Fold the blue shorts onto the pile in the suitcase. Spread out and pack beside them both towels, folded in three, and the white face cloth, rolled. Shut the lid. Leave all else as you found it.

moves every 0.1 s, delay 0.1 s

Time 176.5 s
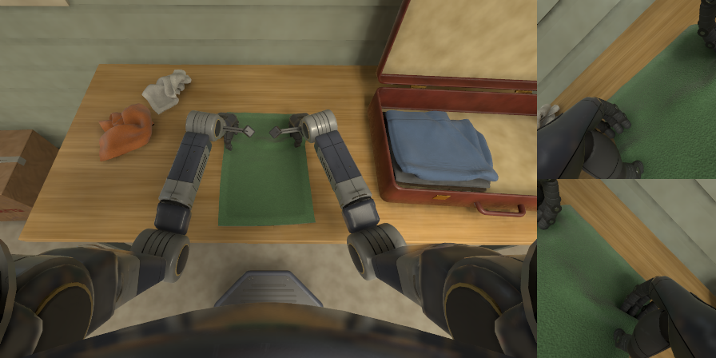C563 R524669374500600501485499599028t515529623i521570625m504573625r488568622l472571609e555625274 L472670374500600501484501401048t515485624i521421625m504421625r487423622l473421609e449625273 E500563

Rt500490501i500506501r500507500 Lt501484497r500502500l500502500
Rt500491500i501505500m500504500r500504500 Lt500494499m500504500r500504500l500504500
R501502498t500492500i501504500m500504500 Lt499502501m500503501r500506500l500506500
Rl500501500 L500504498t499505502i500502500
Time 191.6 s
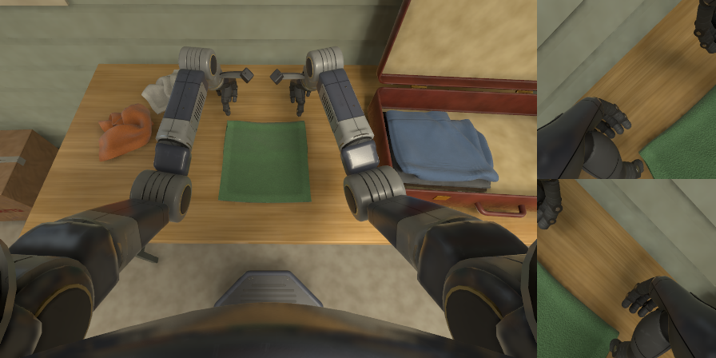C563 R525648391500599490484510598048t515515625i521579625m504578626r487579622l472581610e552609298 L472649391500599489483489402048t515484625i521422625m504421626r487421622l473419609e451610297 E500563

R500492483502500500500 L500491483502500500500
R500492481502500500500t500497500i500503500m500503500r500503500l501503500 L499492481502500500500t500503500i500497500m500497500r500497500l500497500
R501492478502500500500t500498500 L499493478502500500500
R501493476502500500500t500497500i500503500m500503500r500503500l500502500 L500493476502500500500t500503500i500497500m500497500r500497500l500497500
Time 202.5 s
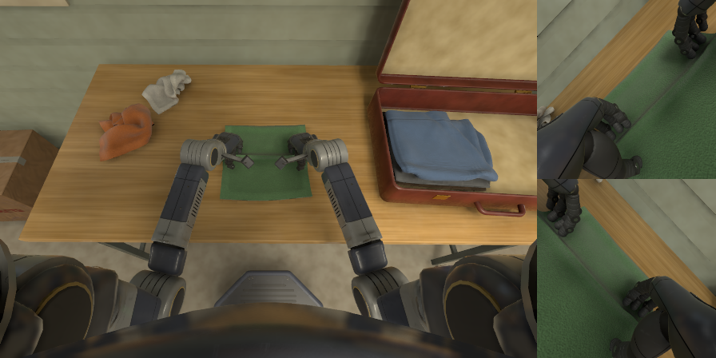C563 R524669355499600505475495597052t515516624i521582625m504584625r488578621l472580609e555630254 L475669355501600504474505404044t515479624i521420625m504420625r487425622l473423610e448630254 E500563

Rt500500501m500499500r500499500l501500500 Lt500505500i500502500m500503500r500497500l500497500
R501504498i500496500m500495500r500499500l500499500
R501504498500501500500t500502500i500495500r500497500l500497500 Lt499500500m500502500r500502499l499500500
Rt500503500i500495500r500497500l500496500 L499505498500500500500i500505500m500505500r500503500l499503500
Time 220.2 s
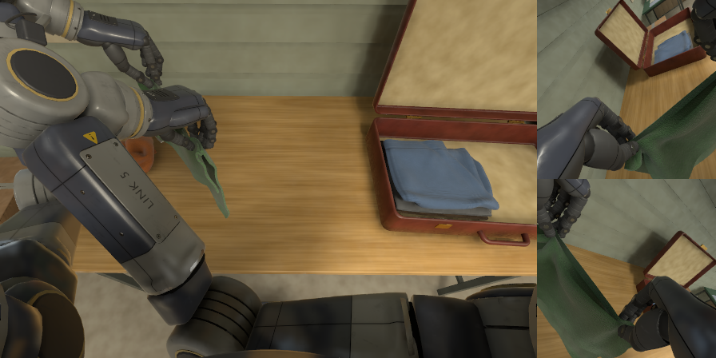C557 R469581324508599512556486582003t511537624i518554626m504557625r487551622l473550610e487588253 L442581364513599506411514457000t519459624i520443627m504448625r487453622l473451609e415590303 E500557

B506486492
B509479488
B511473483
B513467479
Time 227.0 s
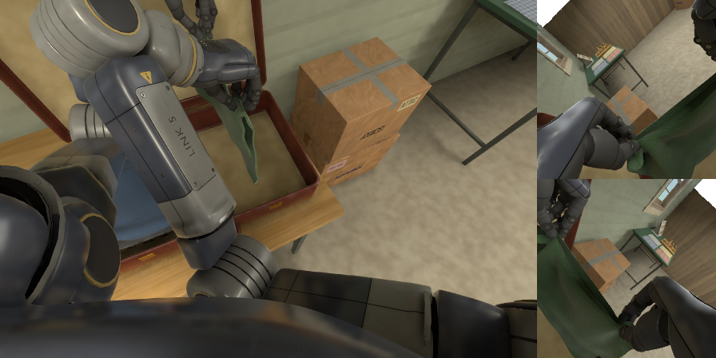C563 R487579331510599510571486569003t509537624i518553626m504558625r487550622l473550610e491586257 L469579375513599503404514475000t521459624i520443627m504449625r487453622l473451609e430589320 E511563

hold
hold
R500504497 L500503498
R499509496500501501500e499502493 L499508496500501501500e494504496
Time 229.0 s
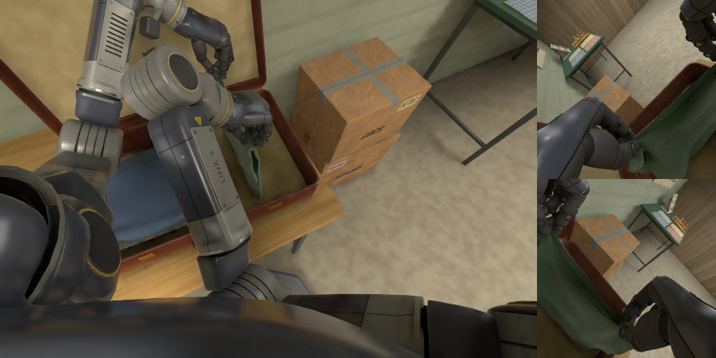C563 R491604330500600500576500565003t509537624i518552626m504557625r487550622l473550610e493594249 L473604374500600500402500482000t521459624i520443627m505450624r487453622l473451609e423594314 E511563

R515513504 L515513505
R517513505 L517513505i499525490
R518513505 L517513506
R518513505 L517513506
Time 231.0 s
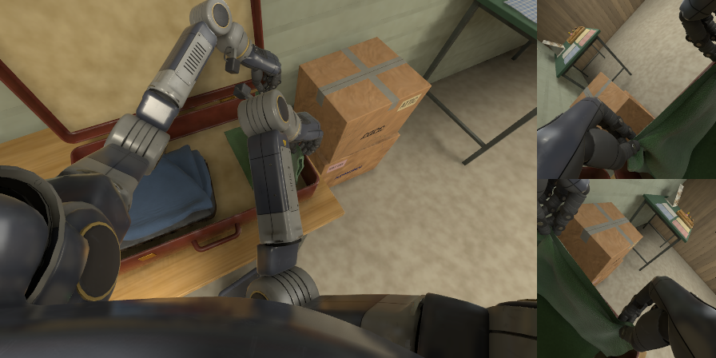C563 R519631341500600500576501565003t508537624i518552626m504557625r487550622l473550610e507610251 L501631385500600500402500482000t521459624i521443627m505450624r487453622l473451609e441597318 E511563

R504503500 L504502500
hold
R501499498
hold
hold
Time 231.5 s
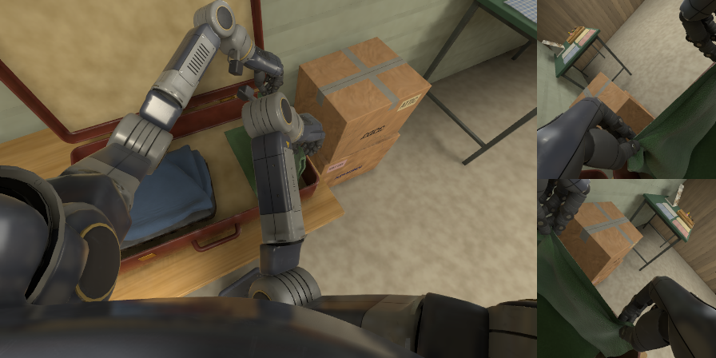C563 R521632342500600500576500565003t509537624i518552626m504557625r487550622l473550610e508611252 L503632386500600500402500482000t521459624i521443627m505450624r487453622l473451609e442597318 E511563

hold
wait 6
R501502499500501500500 L501501499
R501504499 L501503499
R501505499500501500500 L500505499
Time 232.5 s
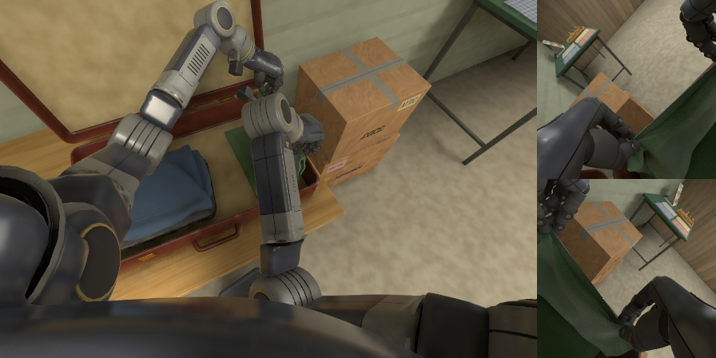C563 R521633342500600500577500564003t508537624i518552626m504557625r487550622l473550610e508611252 L503633386500600500402500482000t521459624i521443627m505450624r487453622l473451609e442597318 E511563

R501506499 L500506499
R501506499500501500500 L501506499
R500506499 L501506499
R500507499501501500500 L501507499
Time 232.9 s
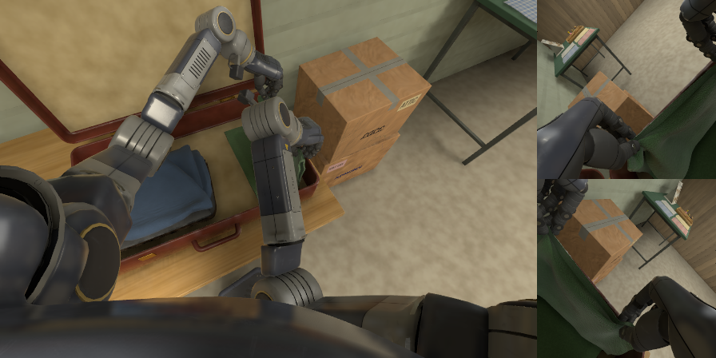C563 R520636342500600500577500563003t508537624i518552626m504557625r487550622l473550610e509612251 L503635386500600500402500482000t521459624i521443627m505450624r487453622l473451609e442598318 E511563

R500508499501502500500 L500508498
R500508499 L500507498
R499507498 L498507498
R496507497 L496508497500500499500
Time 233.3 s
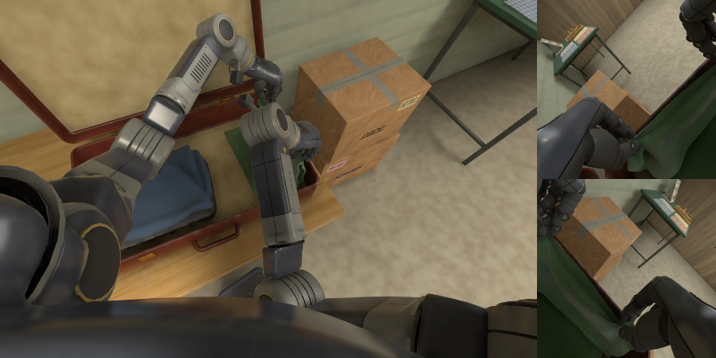C563 R520639342500600500578500562003t508537624i518552626m504557625r487550622l473550610e510613251 L502639386500600500402500482000t521459624i521443627m505450624r487453622l473451609e442599317 E511563

R494508496501500499500 L494507496
R493507495 L493506495501500498500
R492505495501500498500 L491505495501500498500
R490504494501500498500 L490504494500500498500
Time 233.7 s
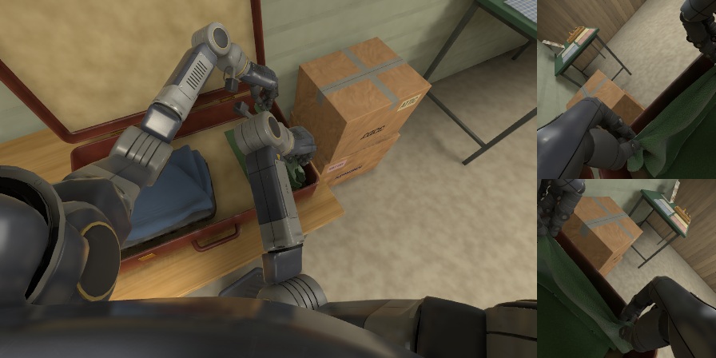C563 R517643341501600501578498562003t508537624i518552626m504557625r487550622l473550610e511614249 L499643385502600501402502482000t521459624i521443627m505450624r487453622l473451609e441602314 E511563

R489504494502500499500e497499494 L489503494500500498500
R489504494502500498500 L488504494501500498500
R488505493502500498500 L487506494501500498500
R488507493502501498500 L487507493500500497500
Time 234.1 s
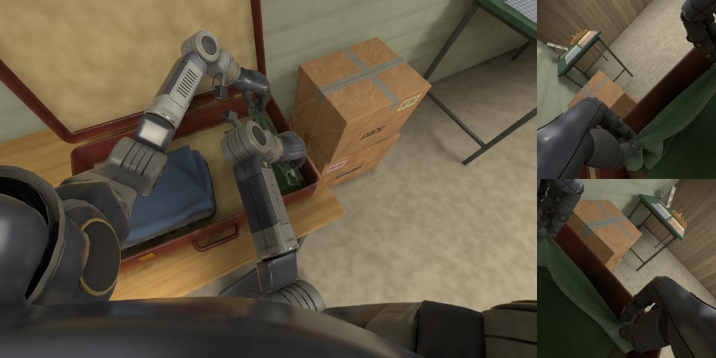C563 R512645339504600504578494562003t508537624i518552626m504557625r487550622l473550610e510614246 L494645383505600502402506482000t521459624i521443627m505450624r487453622l473451609e438605311 E511563

R489508493502500498500 L487508493500500497500
R489508494502500497500 L487508493501500497500
R489508494502500497500 L488508493501500497500
R490508494502500498500 L488508494500500497500
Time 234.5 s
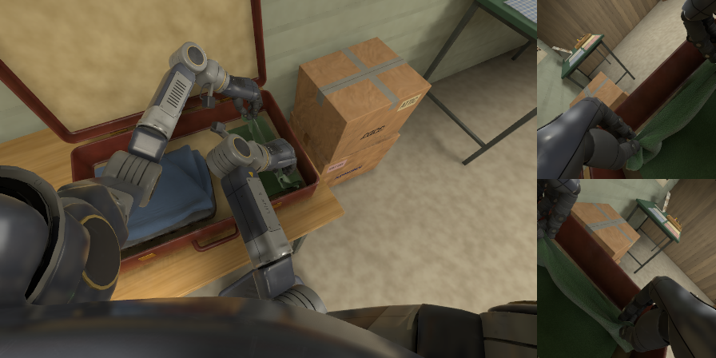C563 R507648337509599507578489562003t508537624i518552626m504558625r487550622l473550610e511615244 L488648380510599502402511482000t521459624i521443627m505450624r487453622l473451609e435609306 E511563

R491508494502500498500 L489507495500500497500
R491508495 L490508495501500498500
R492508495501500498500 L491508494501500498500
R493507495502500498500 L491507495501500498500
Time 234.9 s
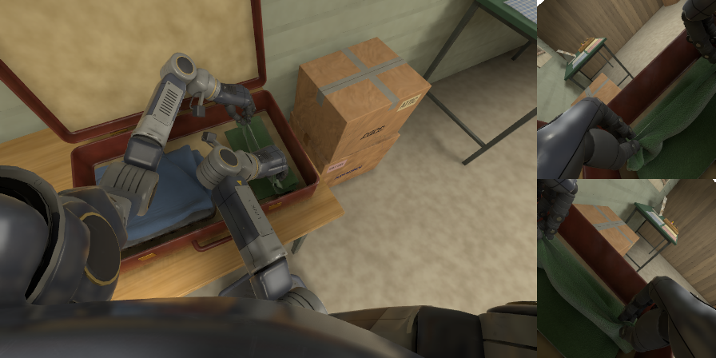C563 R503652335511599509577485562003t508537624i518552626m504558625r487550622l473550610e512615243 L484652378514599503403515482000t521459624i521443627m505450624r487453622l473451609e433612302 E511563

R493507495502500498500 L491507495500500498500
R493507496 L493507496500500498500
R494507496501500499500 L494507496501500498500
R495507497502500499500 L494507497501500498500
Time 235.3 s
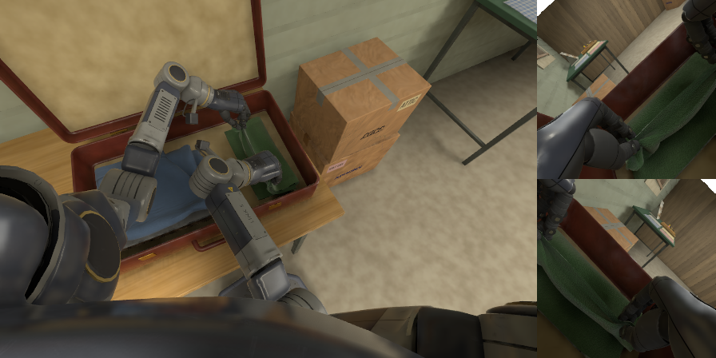C563 R499656334515598512577481561003t508537624i518553626m504558625r487551622l473550610e512615243 L480656377518598504403519482000t521459624i521443627m505450624r487453622l473451609e432614299 E511563

R496507497 L495506497
R496506497501501499500 L496505497500500499500
R497505497 L497505497500500499500
R497505497501500499500 L497505497500500499500
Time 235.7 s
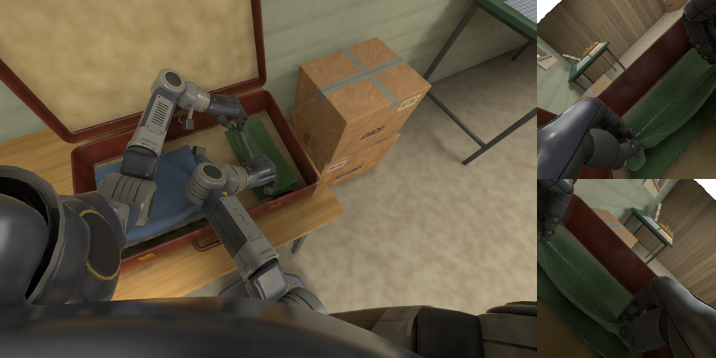C563 R497659333516598513577479560003t508537624i518553626m504558625r487551623l473550610e512615243 L478659376520598504404520482000t521459624i521443627m505450624r487453622l473451609e432615298 E511563

R497505497 L497505498
R498504498 L498504498501500499500
R499503498 L499503498
R500502498500500499500 L499502498
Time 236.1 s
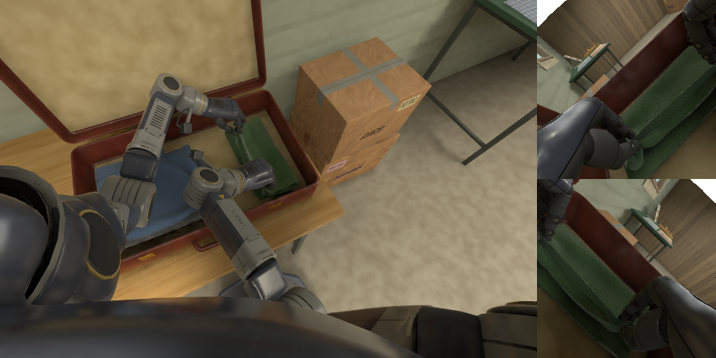C563 R496661333517598514577478561003t508537624i518553626m504558626r487551623l473550610e511615243 L477661376522598504404522482000t521459624i521443627m505450624r487453622l473451609e432615297 E511563

hold
hold
hold
R500499499500500501500t510529488i502484493m501491496r501495498l499501500 Lt498475488i498523491m500505497r500499500
R499499498499500502500t508517494i502492496m500495498r500501498l499505500 L500499498499500502500t496486495i499512496m500500499r500495500l499496501
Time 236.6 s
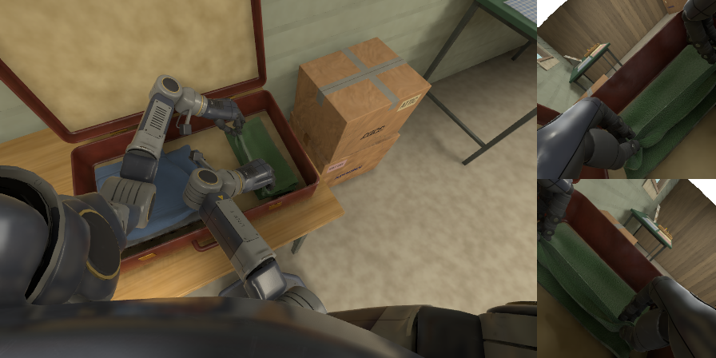C563 R496661332517598514576478561003t508537624i518553626m504558626r487551623l473550610e511615243 L476661375521598504404522482000t521459624i521443627m505450624r487453622l473451609e432615296 E511563

R499499498499500502500t505502499i500503499m500500499r500507500l499509500 L499499498t494501500i500502498m500493501r500489500l501494500
R499499498499500502500t503498500i498505500m500501500r500509500l500507500 L499498498500500502500t494504501i500501498m500494501r501494499l500491500
R498499498498500503500t504493500i498509500m500505500r501509499l501507500 L499498498500500503500t493511500i500496497m500489501r501492500l500491500
R498498498497500503500t504496500m500503500r500505500l501506500 L499498498499500505500t495507500i499498498m500494501r500496500l499494500
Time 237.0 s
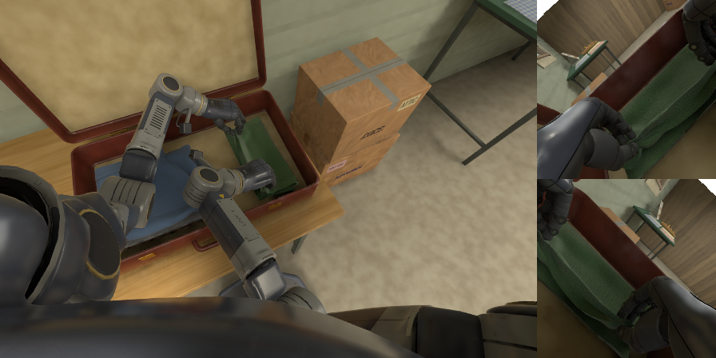C563 R495661332514598512577481561008t513535624i522557626m504559625r487558622l472558609e511615243 L475661375518598504403519482004t517462625i521442626m504444625r488445621l473443609e432615297 E511563

R499498499497500504500t502492500i499509500m500507500r500507500l500507500 L498498498499500505500t498510499i500492499m500492500r500492500l500491500
R499498499497500504500t500497500i500503500m500503500r500504500l500505500 L498498498499500505500t500504500i500496500m500497500r500494500l500494500
R498498498497500504500t499494500i501505500m500506500r500507500l500508500 L498498497499500505500t501506500i500493501m500494500r500491500l500492500
R497498497497500504500t499497500i500502500m500503500r500504500l500505500 L498497497499500505500l500495500
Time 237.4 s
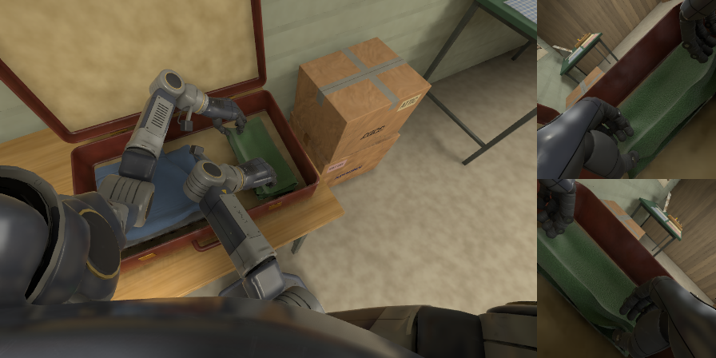C563 R493661331508599507578490562023t516528624i521566626m504566625r488566621l473567610e510614243 L474661374510599502402510482022t514472624i521435625m504435625r488435622l473433609e431615297 E511563

R497498497497500504500t499496500i500503500m500504500r500504500l500505500 L498497497499500505500t501504500i500496500m500496500r500495500l500496500
R496498497497500504500t500498500i500502500 L497498497500500505500i500498500l500498500
R496498497497500503500 L496498497500500504500
R495498497498500503500 L494498496499500504500
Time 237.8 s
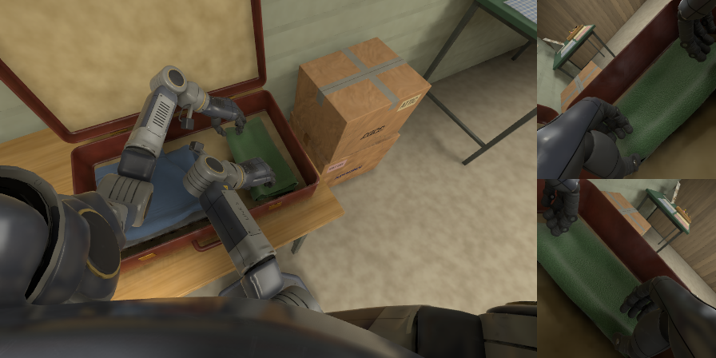C563 R491660331503600502578496562030t515525624i521569626m504569625r487569621l473572610e509613243 L472660374504600501402504482030t515476624i521431625m504431625r488430622l473429609e431614297 E511563

R494498497498500504500e493495500 L494498496499500504500
R494498496497500504500 L494498496499500505500
R494497496497500503500 L494497496499500505500e494496502
R495497496498500503500 L495496496499500504500
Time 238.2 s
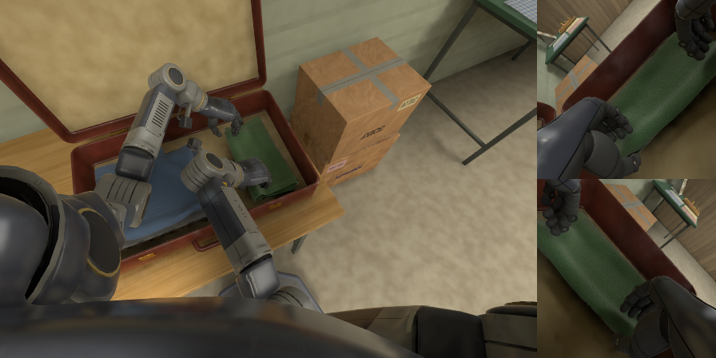C563 R488659329497600498578503562030t515524624i521569626m504570625r487570621l473572610e506611243 L469660372496600499402496482030t515476624i521431625m504431625r488430622l473428609e429614297 E511563

R495497497498500503500 L496496497500500503500
R496495497 L496495497500500502500
R497490497499500501500 L497491497
R496486497 L498486498
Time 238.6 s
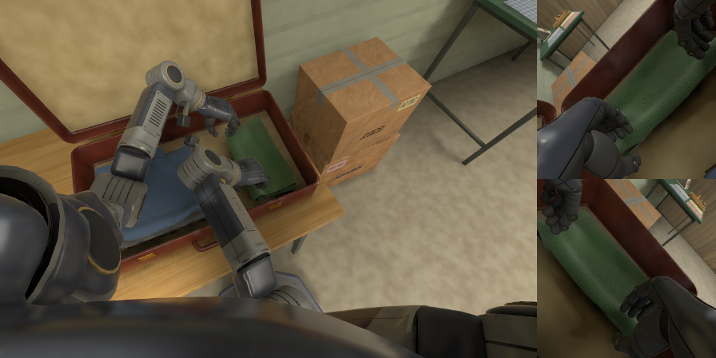C563 R486658328495600496578507562030t515524624i521569626m504570625r487570621l473572610e506610244 L467658371493600499402493482030t515476624i521431625m504431625r488430622l473428609e428614297 E511563

R497484498 L498483498
R498483498r500501500 L498482497l500499500
R499482498501499500500 L497482497500499500500
R500483498501497499500t500499500i500501500m500501500r500501500l500501500 L496483496500497500500t500501500i500499500m500499500r500499500l500499500
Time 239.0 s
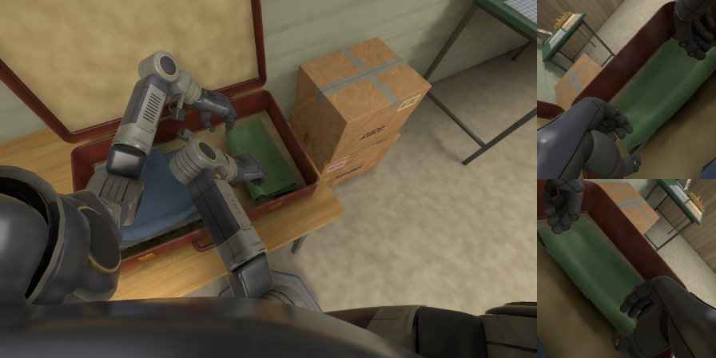C563 R485651328494600496578507562030t515524624i521569626m504570625r487570621l473572610e504609243 L466651371493600499402493482030t515476624i521431625m504431625r488430622l473428609e427613297 E511563

R501485497501493499500 L494484494501494499500l500499500
R502485495502491499500t500498500i500502500m500502500r500502500l500502500 L492485492501492498500t500502500i500498500m500498500r500498500l500498500
R504485492503491499500 L489485490501490498500
R505485491502491499500t500498500i500502500m500502500r500502500l500502500 L487485488501490498500t500502500i500498500m500498500r500498500l500498500
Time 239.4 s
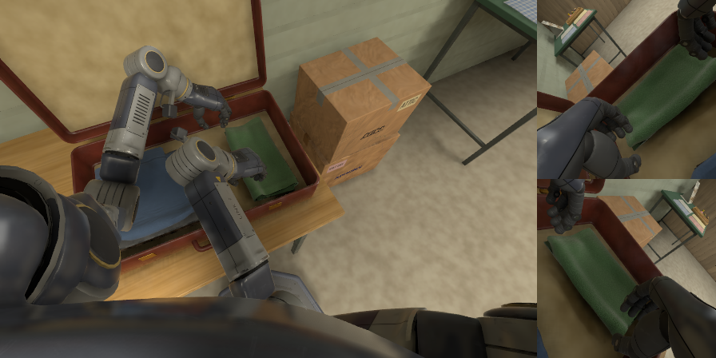C563 R485644327496600498571505570033t515523624i521571626m504571625r487572621l473574610e504609241 L462644369495600500404496472033t515477624i521429625m504429625r488429622l473426609e425614294 E511563

R506486490502491498500 L485486486501491498500
R506486488502490498500t500498500i500502500r500501500l500502500 L484486484501491498500t500502500i500498500m500498500r500498500l500499500
R507486487502490499500i500501500m500501500r500501500e516513494 L482486482501491498500i500499500
R508485485502491499500t500498500i500501500m500502500r500502500e521516498 L480485480501491498500t500502500i500499500m500498500l500498500
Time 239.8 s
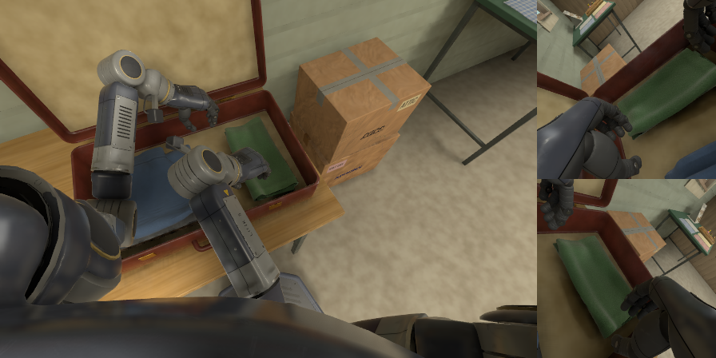C563 R488637322499600501559500581037t515521624i521573626m504573625r487573621l473576610e511615236 L454637362499600502410500456037t515479624i521427625m504427625r488426622l473425609e425619285 E511563

R510486483502491499500i500501500e523515499 L479485478501491498500i500499500m500499500r500499500
R510486482502491499500t500498500i500502500l500502500e523514499 L477486477501490498500t500502500i500498500m500499500r500498500l500498500
R511486481502491498500m500501500r500501500e523513500 L475486475500490498500m500499500
R512486480502490498500t500498500i500502500m500502500r500502500e524513501 L473486474500491498500t500502500i500498500m500498500l500498500
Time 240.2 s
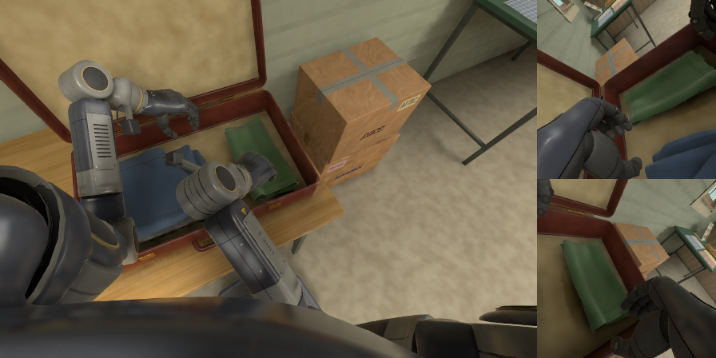C563 R491632315500600504548497587040t515519624i521575626m504574625r487575622l472577610e518620236 L445632354502600503417504445040t515481624i521425625m504426626r488425622l473423609e425622278 E511563

R512486478502490499500e525512502 L472485473501491498500i500499500r500499500
R513486477502491499500t500498500l500502500e524510502 L471485471501491498500i500499500m500498500r500498500
R514486477502491499500i500501500m500501500r500501500e524508503 L469486469501491498500i500499500
R514487478502491498500e521506502 L470487470501492498500r500499500
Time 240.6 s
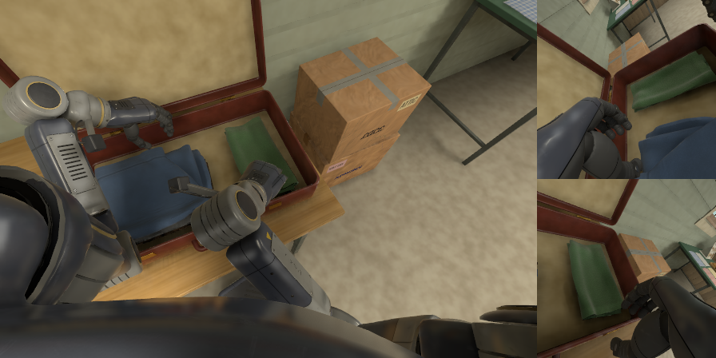C563 R496626306501600507535493593044t515517624i521576626m504576625r487577621l472579610e530625236 L432625342505600506425507434044t514482624i521424625m504423626r488423622l473421609e427624270 E511563

R509492485e512503500 L482492481500495499500
hold
hold
hold
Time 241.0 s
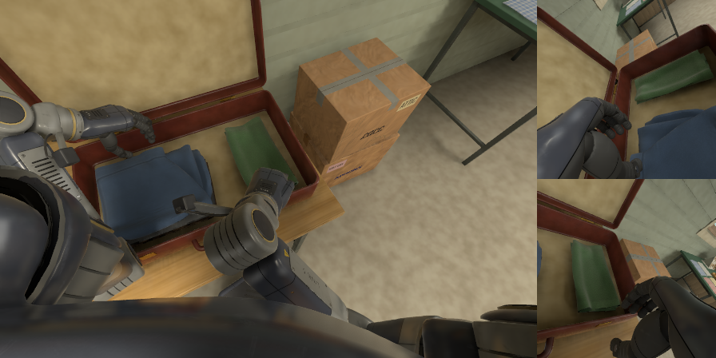C563 R499623302502600509529491595045t514517624i521577626m504577625r487577621l472580610e536627236 L425623336506600507430509429044t514482624i521423625m504423626r488423622l473421609e427625267 E511563

hold
L501498498
B500501500
B499504501
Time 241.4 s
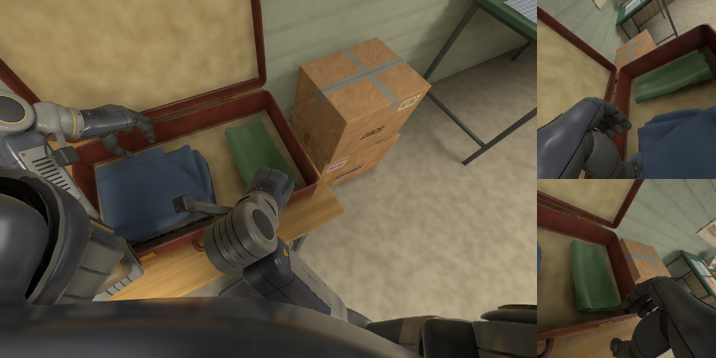C563 R499623302502600509529491595045t514517624i521577626m504577625r487577621l472580610e536627236 L425623336506600506430509429044t514482624i521423625m504423626r488423622l473421609e427625267 E511563

B497507503
B496511505
B494516506
B493520507
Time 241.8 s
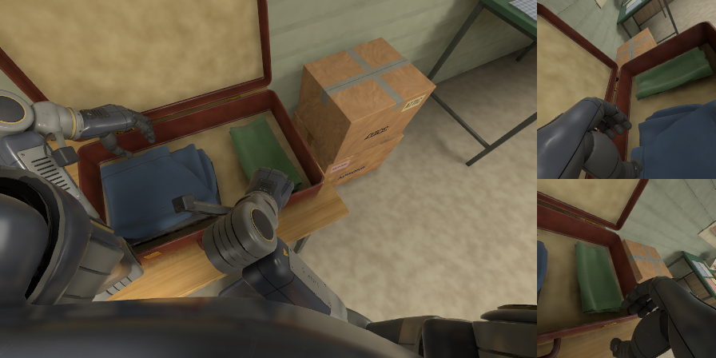C563 R499623302502600509529491595045t514517624i521577626m504577625r487577621l472580610e536627236 L425623336506600506430508429044t514482624i521423625m504423626r488423622l473421609e427625267 E511563

B492523509
B491527511
B489531512
B488534513
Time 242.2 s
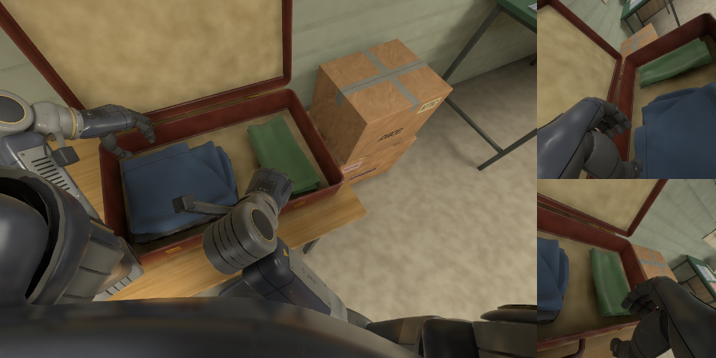C563 R499623301502600509529491595045t514517624i521577626m504577625r487577621l472580610e537627236 L425623336506600506430508429044t514482624i521423625m504423626r488423622l473421609e428625267 E511563

B486537514
B485540515
B484544516
B483547518
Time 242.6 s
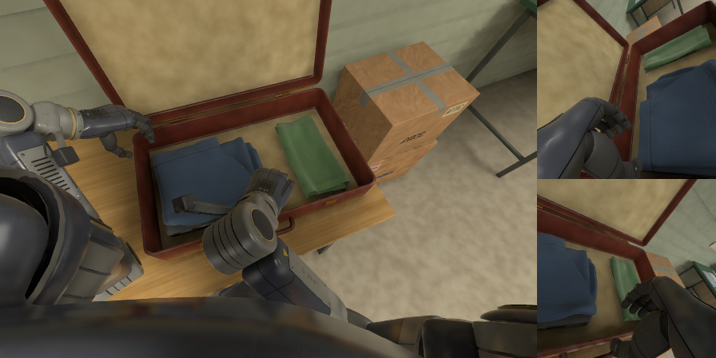C563 R499623301502600509529491595045t514517624i521577626m504577625r487577621l472580610e538627236 L425623336506600506430509429044t514482624i521423625m504423626r488423622l473421609e429625268 E511563

B482549519
B481551520
B480554521
B479557522
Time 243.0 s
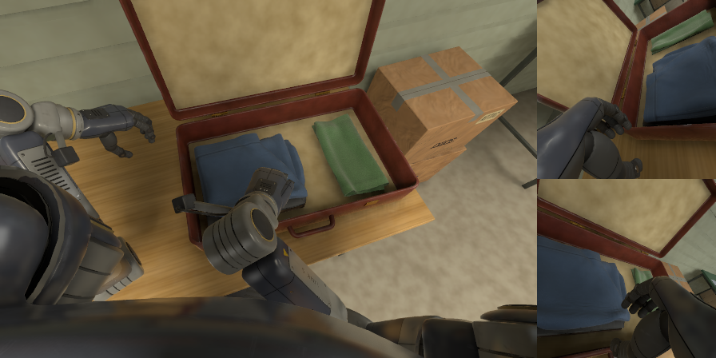C563 R499623301502600509529491595045t514517624i521577626m504577625r487577621l472580610e535627236 L425623336506600506430509429044t514482624i521423625m504423626r488423622l473421609e426625267 E511563

B479559522
B478560523
B477561524
B476563524
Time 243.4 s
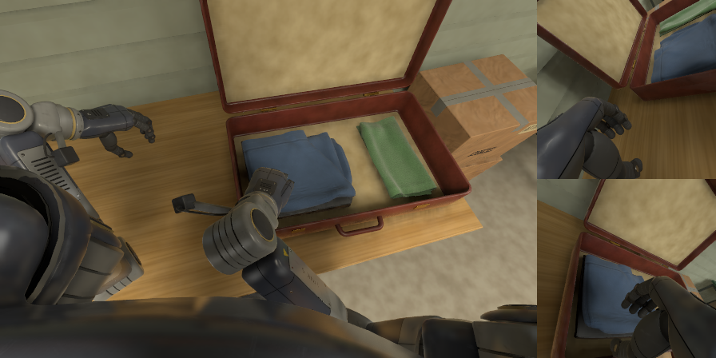C563 R499623301503600509529491595045t514517624i521577626m504577625r487577621l472580610e539627236 L425623336506600506430509429044t514482624i521423625m504423626r488423622l473421609e431625268 E511563

B476564525
B476565525
B476566525
B475567526
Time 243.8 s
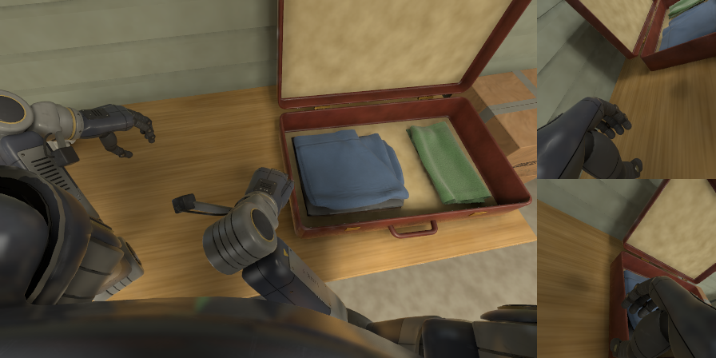C563 R499623301502600509529491595045t514517624i521577626m504577625r487577621l472580610e540627236 L425623336506600506430509429044t514482624i521423625m504423626r488423622l473421609e431625268 E511563

B475566526
B475566525
B475566525
B476566526
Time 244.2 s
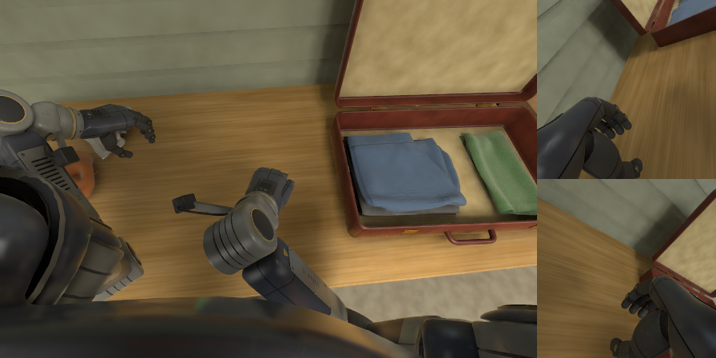C563 R499623301503600509529491595045t514517624i521577626m504577625r487577621l472580610e540627236 L425623336506600506430509429044t514482624i521423625m504423626r488423622l473421609e431625268 E511563

B476565525
B476564524
B477563524
B478561524
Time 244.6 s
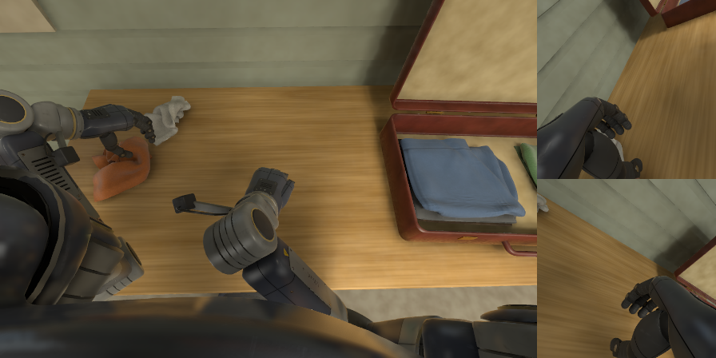C563 R499623301503600509529491595045t514517624i521577626m504577625r487577621l472580610e540627236 L426623336506600506430509429044t514482624i521423625m504423626r488423622l473421609e431625268 E511563

B478560523
B478558522
B479556522
B480553521
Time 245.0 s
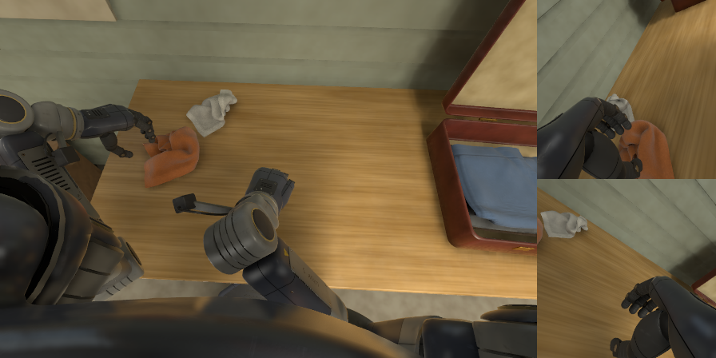C563 R499623301503600509529491595045t514517624i521577626m504577625r487577621l472580610e539627236 L426623336506600506430509429044t514482624i521423625m504423626r488423622l473421609e431625268 E511563

B481551520
B482549519
B484546517
B485543516
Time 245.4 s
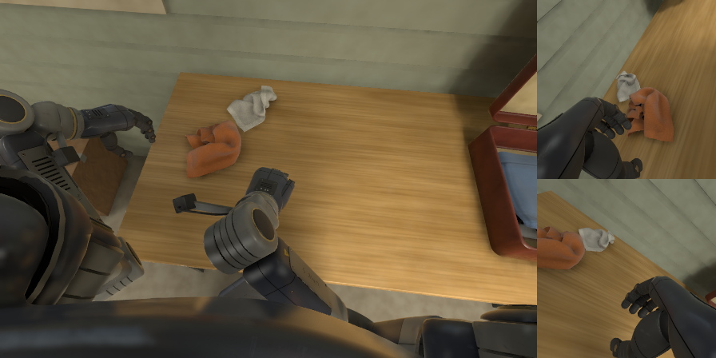C563 R499623302503600509529491595045t514517624i521577626m504577625r487577621l472580610e539627236 L426623336506600506430509429044t514482624i521423625m504423626r488423622l473421609e430625268 E511563

B486540515
B486536514
B488533513
B489530512
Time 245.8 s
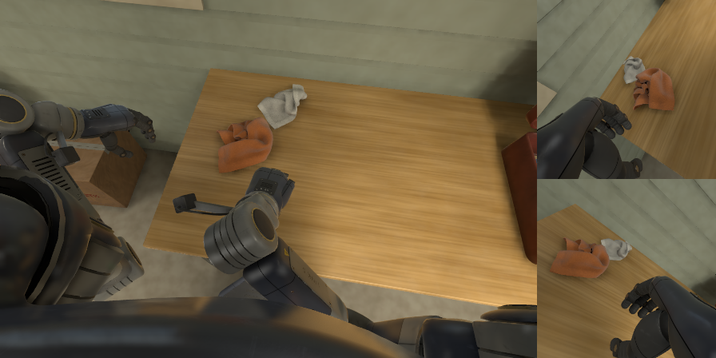C563 R500623301503600509529491595045t514517624i521577626m504577625r487577621l472580610e538627236 L426623336506600506430509429044t514482624i521423625m504423626r488423622l473421609e430625268 E512563

B491526510
B492522508
B494518507
B495514506
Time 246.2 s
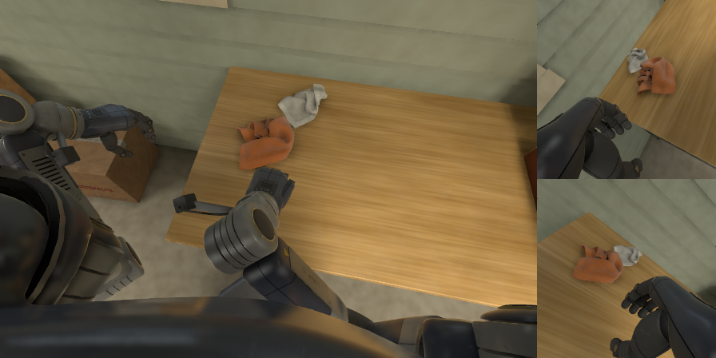C563 R500623302503600509529491595045t514517624i521577626m504577625r487577621l472580610e538627236 L426623336506600506430509429044t514482624i521423625m504423626r488423622l473421609e429625267 E512563

B496511504
B497507502
hold
hold
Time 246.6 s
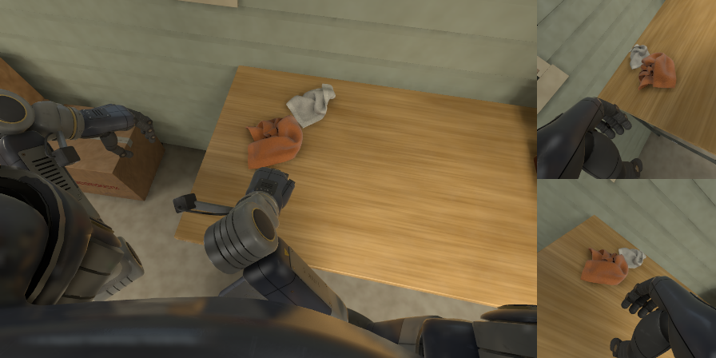C563 R500623302503600509529491595045t514517624i521577626m504577625r487577621l472580610e537627236 L426623336506600506430509429044t514482624i521423625m504423626r488423622l473421609e428625267 E511563

hold
E496496
E485485
E475476
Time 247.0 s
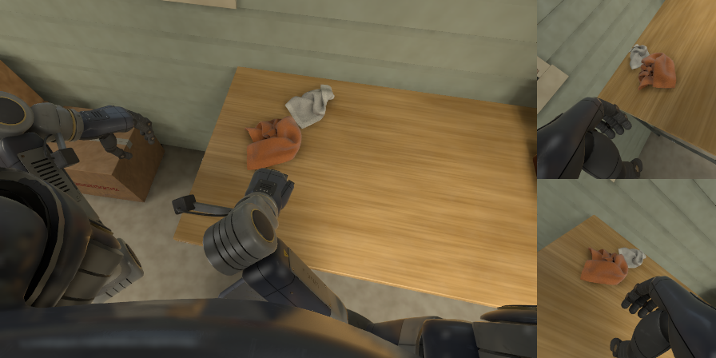C562 R499623301502600509528491596045t514517624i521577626m504577625r487577621l472580610e536627236 L425623335506600506430509429044t514482624i521423625m504423626r488423622l473421609e426625266 E511562

E477477
hold
hold
hold
